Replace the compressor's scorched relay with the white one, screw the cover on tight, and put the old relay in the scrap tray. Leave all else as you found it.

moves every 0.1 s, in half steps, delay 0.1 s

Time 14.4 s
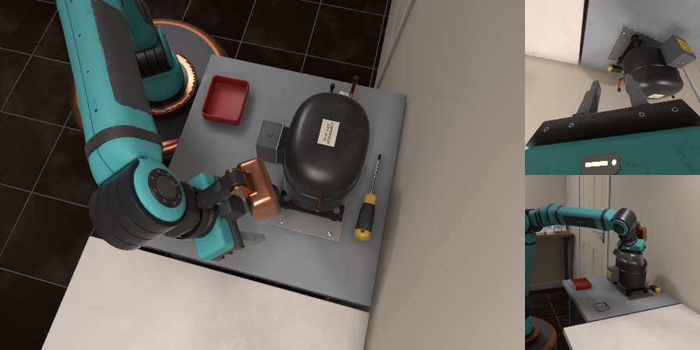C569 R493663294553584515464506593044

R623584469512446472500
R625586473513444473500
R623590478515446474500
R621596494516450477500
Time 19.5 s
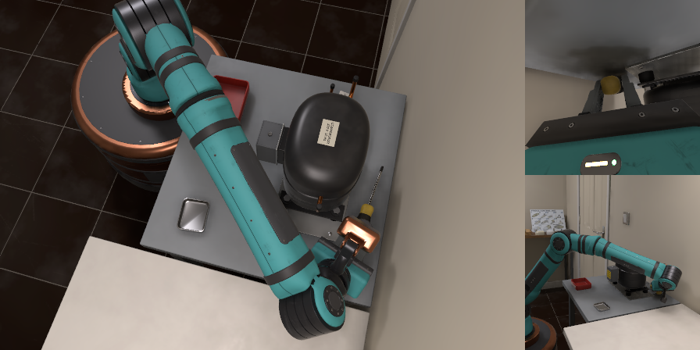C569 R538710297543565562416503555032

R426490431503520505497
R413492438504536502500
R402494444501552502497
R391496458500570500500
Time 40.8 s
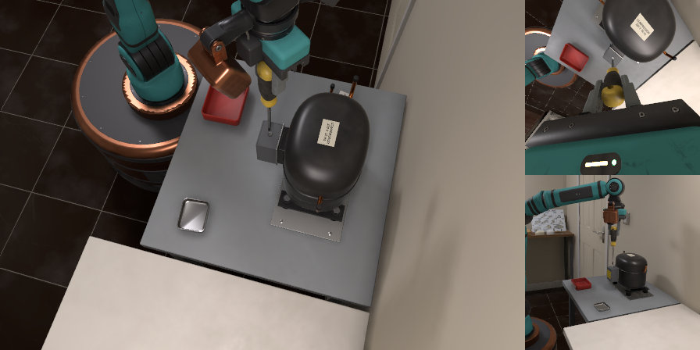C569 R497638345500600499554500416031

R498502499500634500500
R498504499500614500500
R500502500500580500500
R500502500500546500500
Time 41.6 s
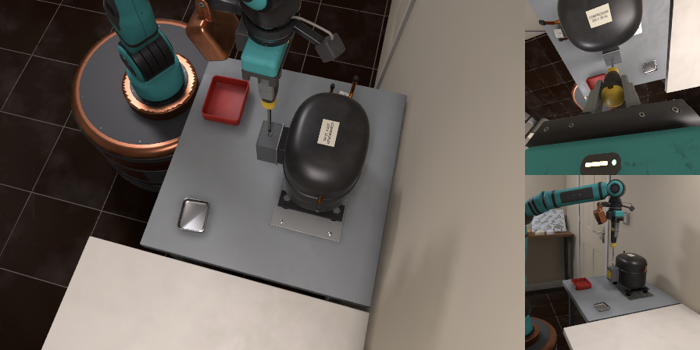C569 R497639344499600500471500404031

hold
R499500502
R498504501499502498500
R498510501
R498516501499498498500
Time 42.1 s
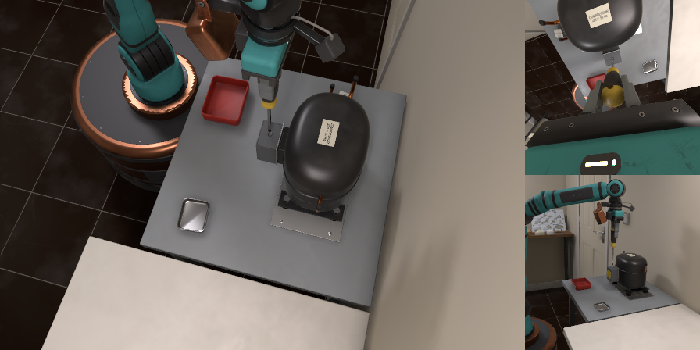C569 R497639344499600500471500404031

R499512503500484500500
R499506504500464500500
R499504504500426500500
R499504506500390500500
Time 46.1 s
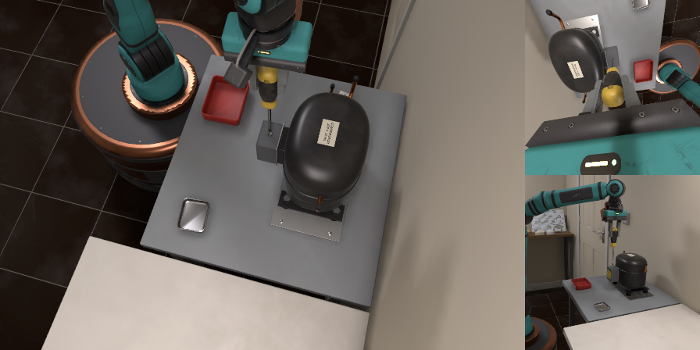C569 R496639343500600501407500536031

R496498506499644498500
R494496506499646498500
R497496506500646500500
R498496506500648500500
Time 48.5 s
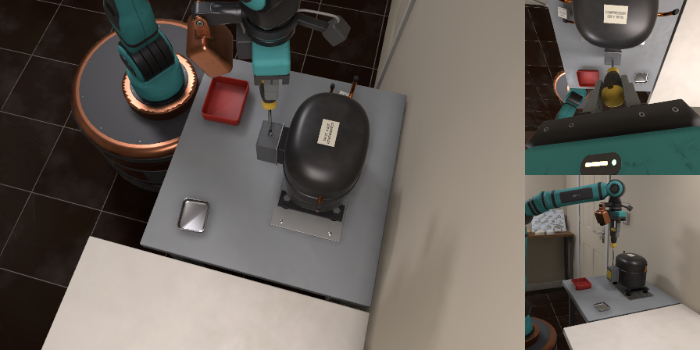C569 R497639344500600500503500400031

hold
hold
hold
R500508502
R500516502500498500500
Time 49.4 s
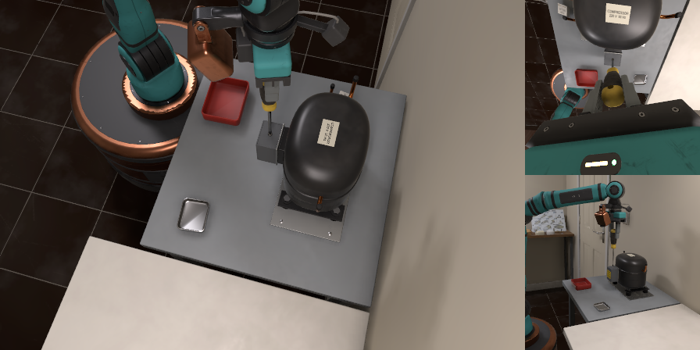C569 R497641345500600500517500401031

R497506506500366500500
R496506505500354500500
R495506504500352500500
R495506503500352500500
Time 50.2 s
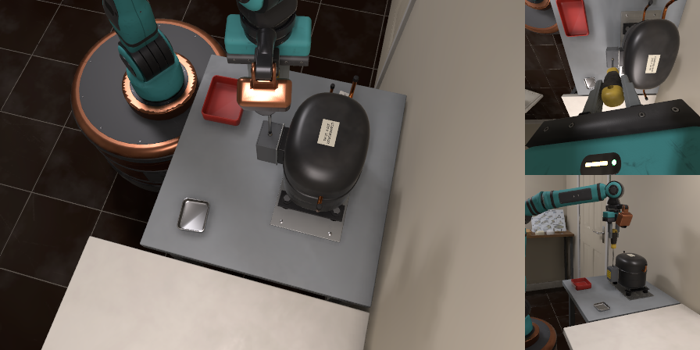C569 R496641345500600499600500506031

R494506499500352500500
R494506498500352500500
R497506498500352500500
R497506497500350500500
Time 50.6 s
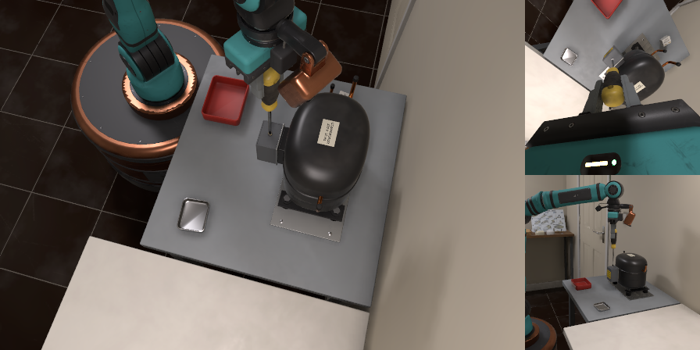C569 R496641345500600500556500583031

R498506497500350500500
R499506498500350500500
R500506498500350500500
R502506498500350500500
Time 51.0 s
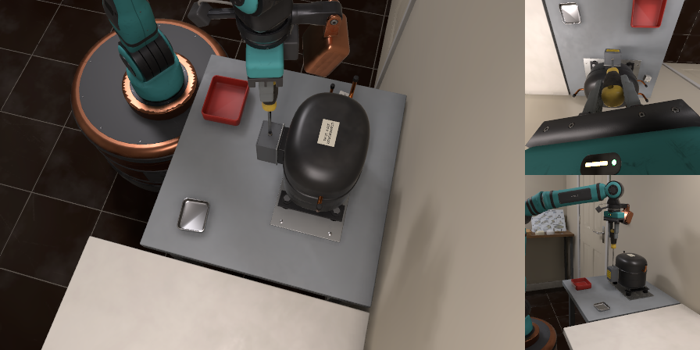C569 R495641344500600500478500598031

R502506498500352500500
R503506499500352500500
R503506500500352500500
R503506500500350500500
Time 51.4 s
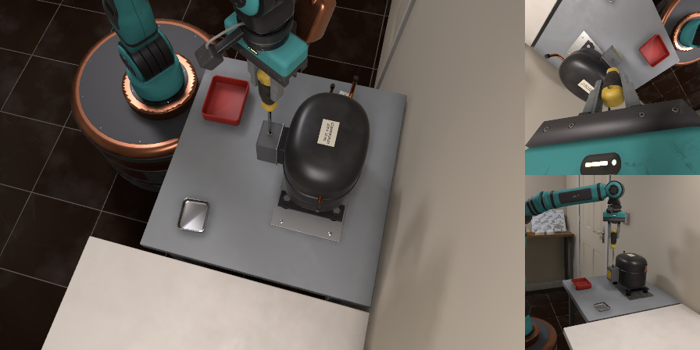C569 R496641344500600500414500551031

R504504500500356500500
R504498501501392502500
R502490502
R500488502500490500500
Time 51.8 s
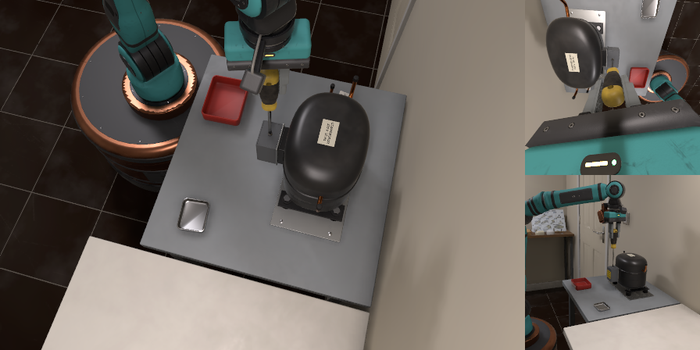C569 R496641343500600500400500492031

R498486504500528498500
R496490503500570498500
R496494504500604500500
R496496504500630500500
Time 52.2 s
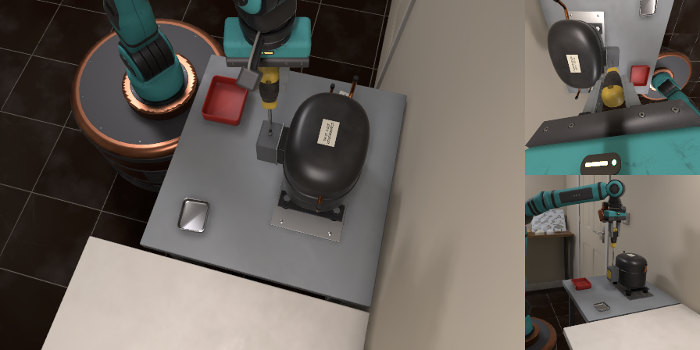C569 R496639344500600501400500508031

R495496505500642500500
R495496504499646498500
R496496505499646498500
R497496506500646500500
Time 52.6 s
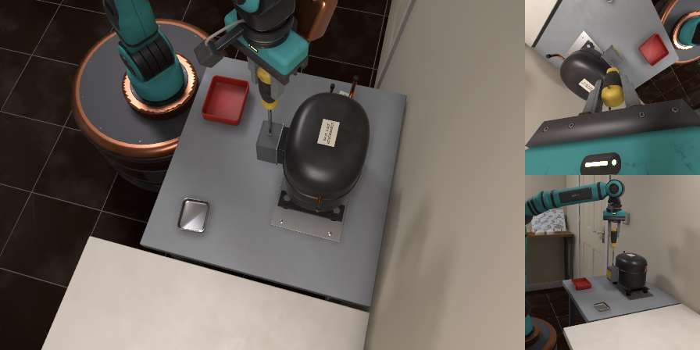C569 R496639344500600500434500575031

R497496508500646500500
R499498508500648500500
R499498506500648498500
R500498506500648498500
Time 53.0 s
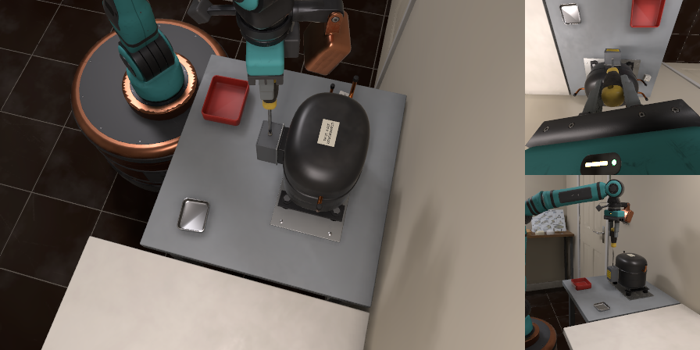C569 R496639344500600500509500600031

R501496506500646498500
R500496506500646500500
R502496506500646500500
R501498504500646500500
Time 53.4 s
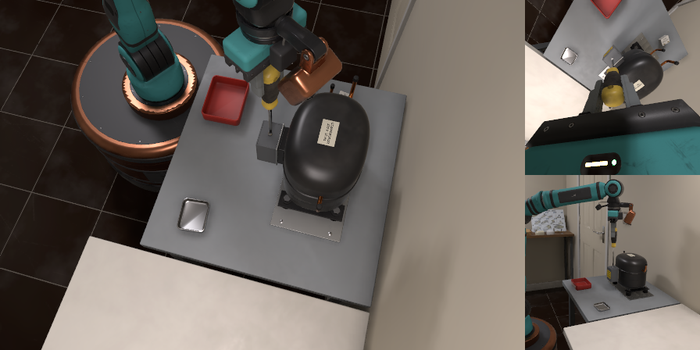C569 R496639345501600500584500554031

R503498502500646500500
R504498501500648500500
R504498501500648500500
R504498502500648500500
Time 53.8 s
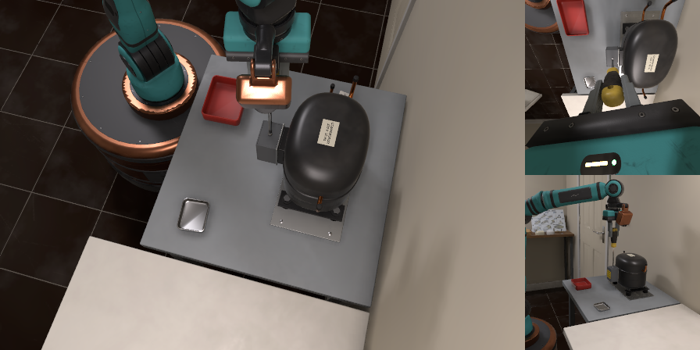C569 R497639345500600499599499486031

R502496501500646500500
R502496499500646500500
R500496497500644500500
R500498497501630498500
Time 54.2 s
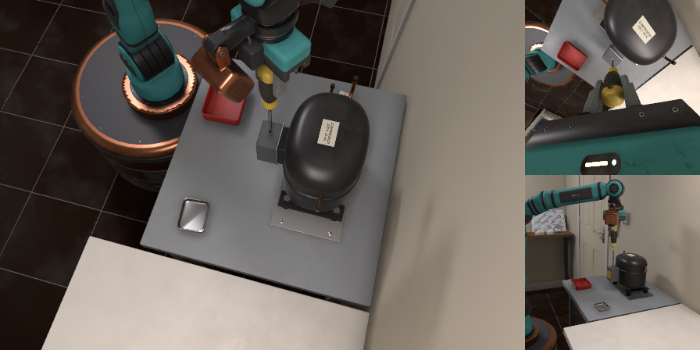C569 R497639345500600499558499419031

R498498499503608499500
R500498500502570501500
R500498502500538500500
R500498502500514500500
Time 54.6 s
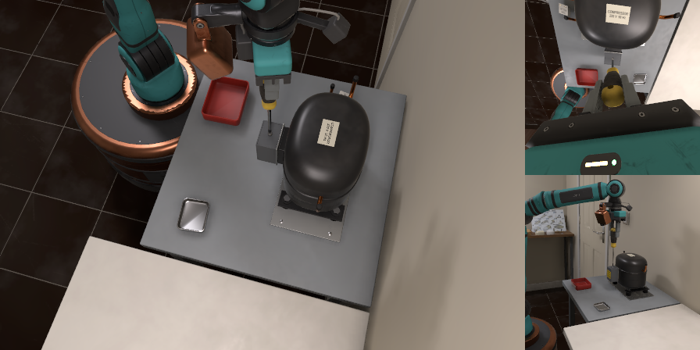C569 R497639344500600500505500400031

hold
hold
hold
R500506502
R500514502
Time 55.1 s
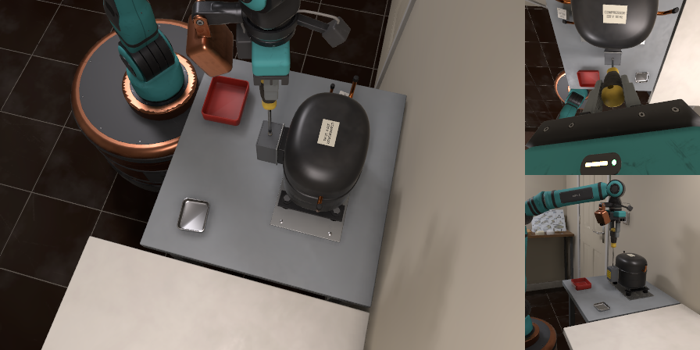C569 R497639344500600500502500400031

R500514502500486500500
R498508504500466500500
R498506504500426500500
R498506504500392500500
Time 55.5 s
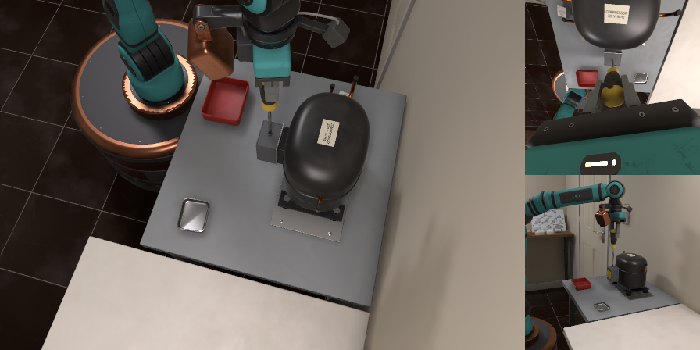C569 R497641344500600500511500401031

R497506506500366502500
R496506505499356502500
R495506504499352502500
R495504503500352500500
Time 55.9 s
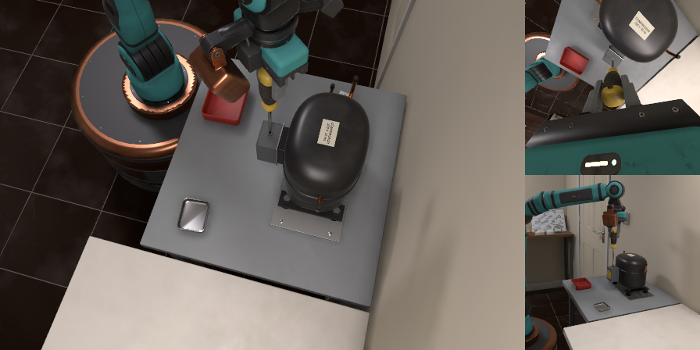C569 R497641345500600500573500431031

R494504502500352500500
R495506503500352500500
R494506501498350500500
R494504500498350500500
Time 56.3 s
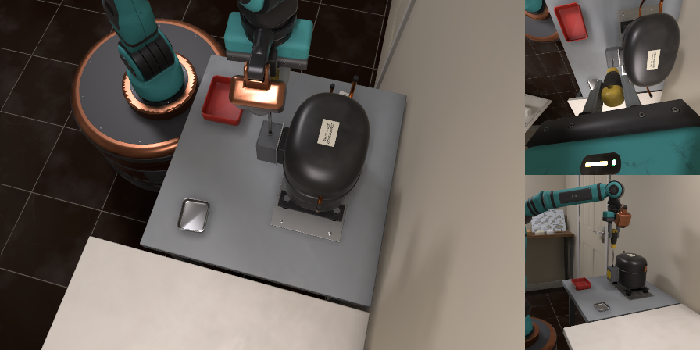C569 R496641345500600500600500505031

R494504499500350500500
R494504498500350500500
R495504497500350500500
R496504499500350500500
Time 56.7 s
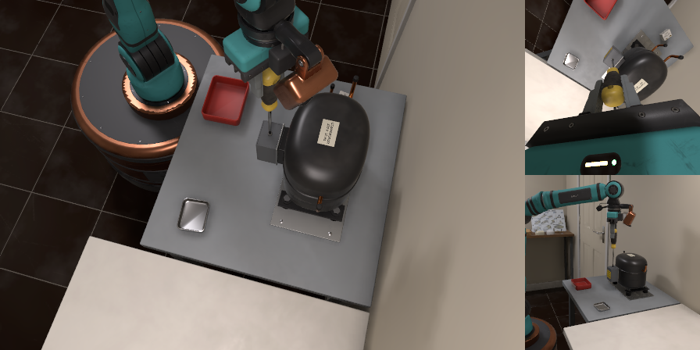C569 R496641345500600500564500577031

R498504497500352500500
R498504496500352500500
R499506496500352500500
R500504498500350500500
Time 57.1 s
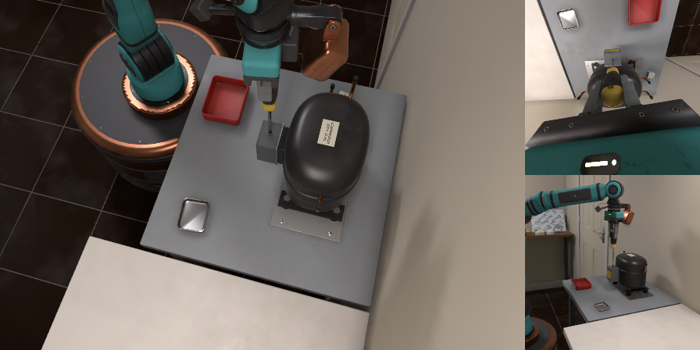C569 R495641344500600500498500600031

R502504498500350500500
R503504499500350500500
R504504498500350500500
R503504500500350500500
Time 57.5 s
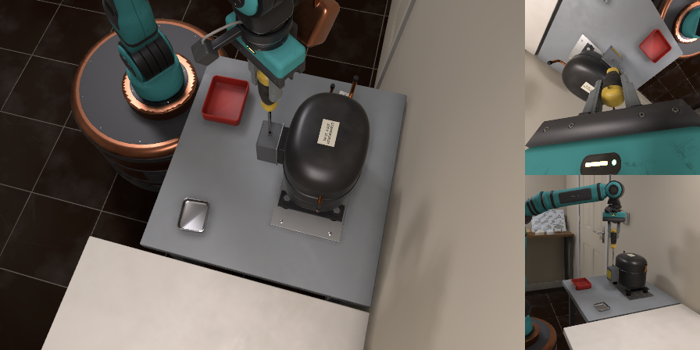C569 R496640344500600500426500567031

R504504500500356500500
R503498501500392500500
R502490502
R500486502500490500500
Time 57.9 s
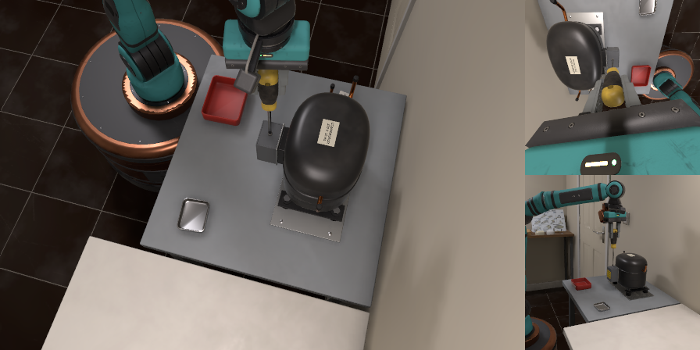C569 R496640343500600500400500496031

R498486504500528500500
R496490503498570500500
R496494504500606500500
R496496504500632500500
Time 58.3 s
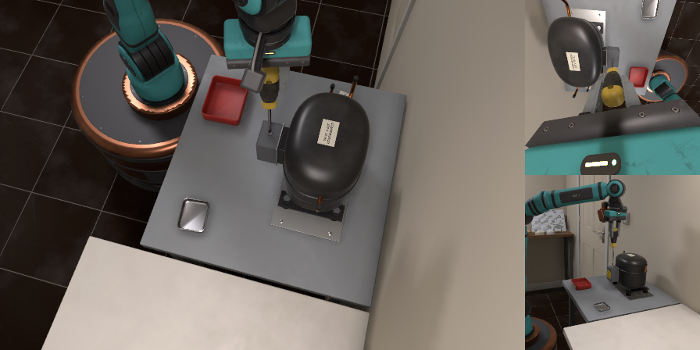C569 R496639343500600501400500501031

R495496505500642500500
R496498506500646500500
R494498506499646498500
R497496506499646499500
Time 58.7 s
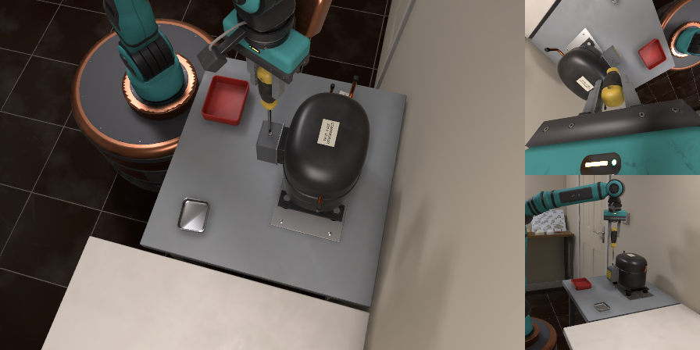C569 R496639344500600500427500568031

R498496506498646499500
R499496508500646500500
R500498508500648498500
R500496508500648498500
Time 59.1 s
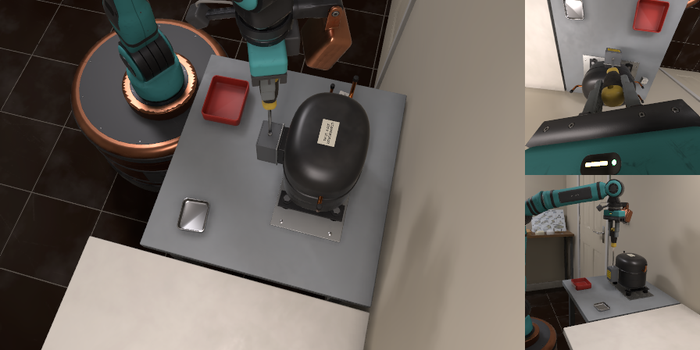C569 R495639344500600500499500600031

R501496506500648498500
R502496506500646500500
R503498505500646500500
R503498506500646500500
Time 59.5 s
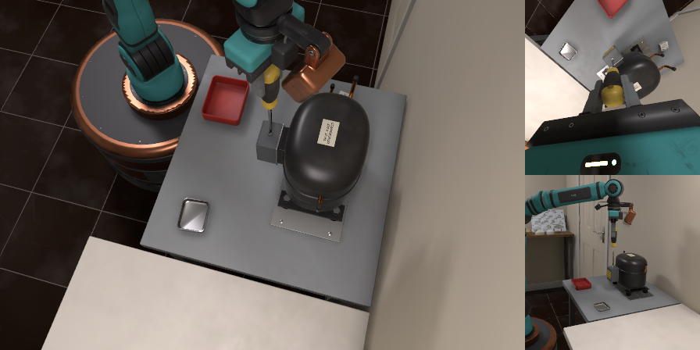C569 R496639345501600500572500569031

R502498504500646500500
R501496503500648500500
R504498501500648500500
R504498500500648500500
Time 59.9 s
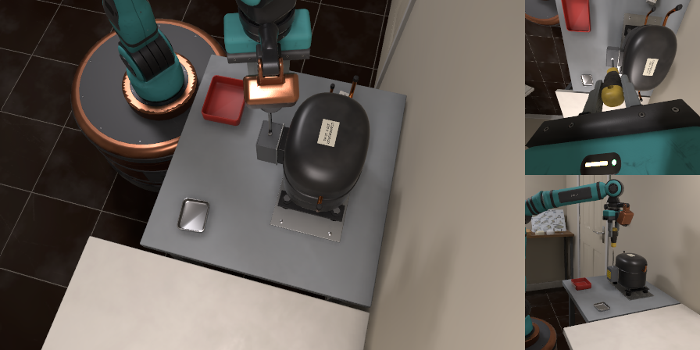C569 R496639345500600499599500486031

R504498499500646500500
R502496499500646500500
R500496497500644500500
R500496497500630500500
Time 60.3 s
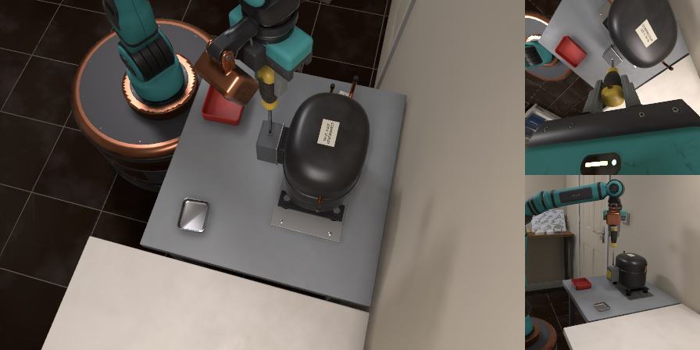C569 R497639345500600499558500419031

R499498497500608500500
R500498500500570500500
R500498502502538500500
hold
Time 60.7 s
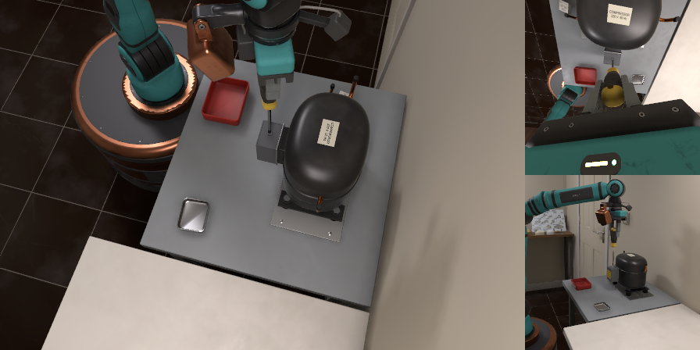C569 R497639344499600499508499400031

hold
hold
hold
R498500502498500498500
R498502502
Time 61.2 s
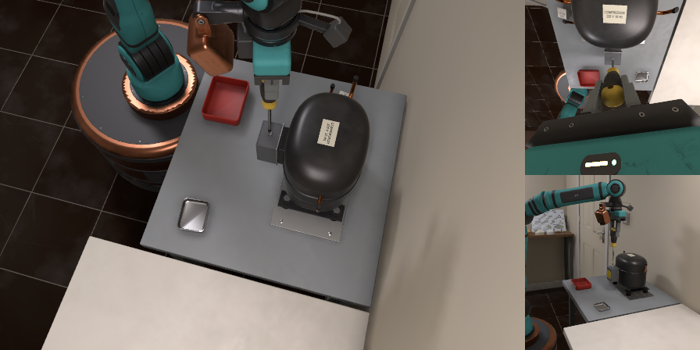C569 R497639344499600500502500400031

R498508502
R498512504500498500500
R500512504500484500500
R500508502498464500500
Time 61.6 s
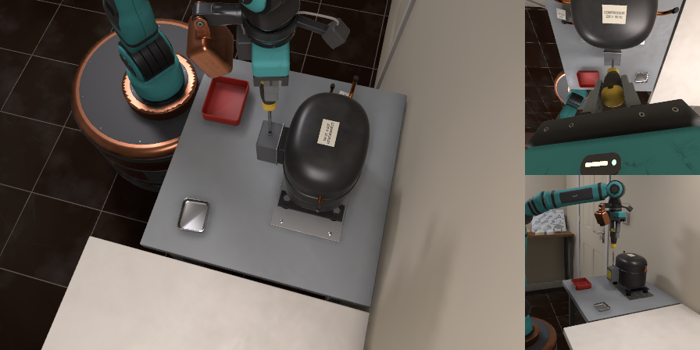C569 R497640344500600500502500400031

R500506504498428500500
R498506504500394500500
R497506506498368500500
R496506505498356499500
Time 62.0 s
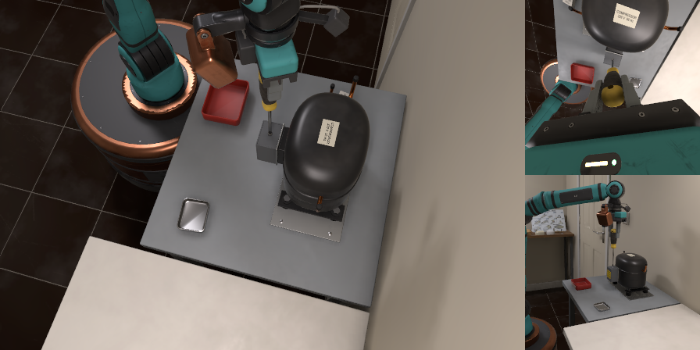C569 R497640345500600500532500405031

R495506504497352501500
R495506503499350502500
R494506502498350501500
R495506503498350501500
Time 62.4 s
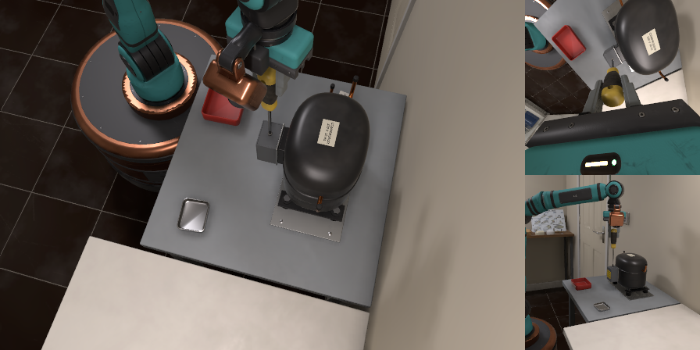C569 R497640345500600499590500456031

R494506501498350500500
R494506500498350500500
R494506497500352500500
R495506496500352500500
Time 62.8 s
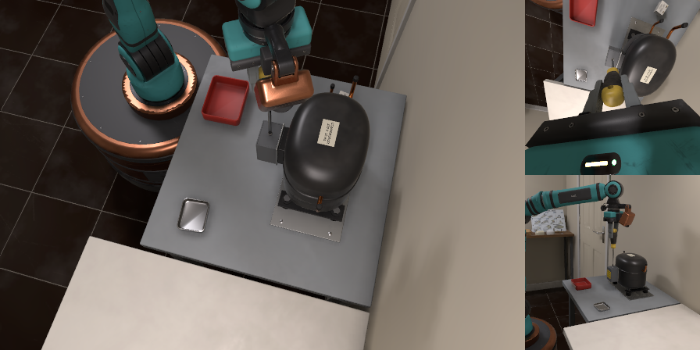C569 R496640345500600499589500545031

R496506495500352500500
R497506497499350501500
R498506497498350501500
R498506496498350501500
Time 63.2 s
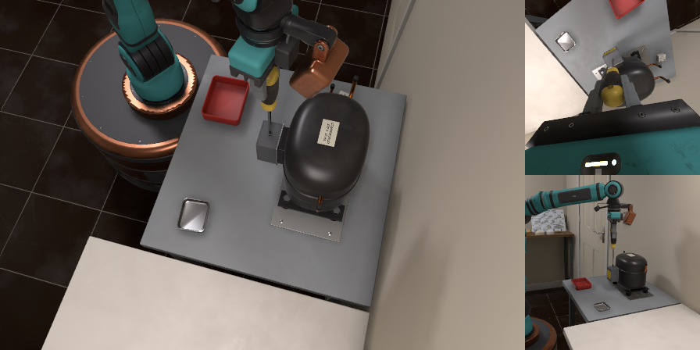C569 R495640345501600500538500592031

R499506496498350500500
R502506496500352500500
R503506497500352500500
R503506497499352502500
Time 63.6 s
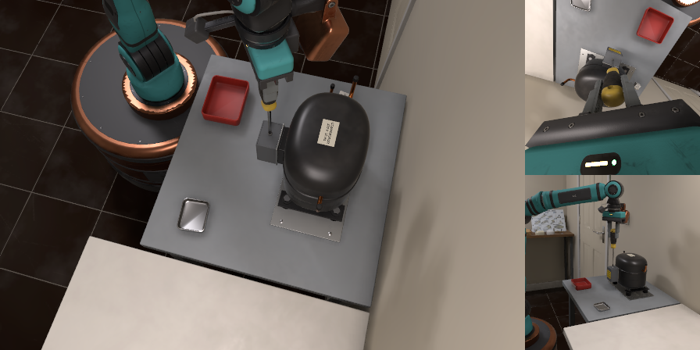C569 R495640344501600500458501591031

R504506498499350502500
R503506500497350500500
R504504500498356501500
R503498501498392501500
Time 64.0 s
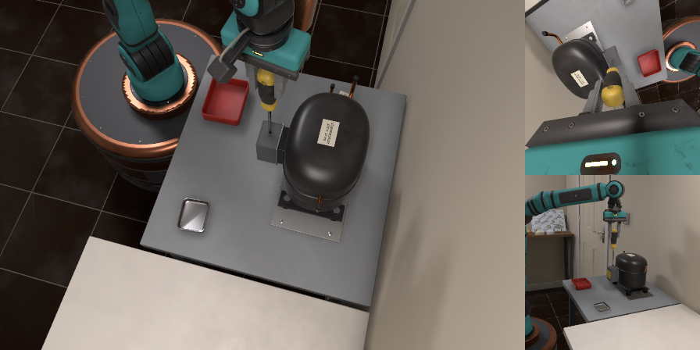C569 R496640343501600500405501532031

R502490502
R500488502500490500500
R498486502498528500500
R496490503498570500500
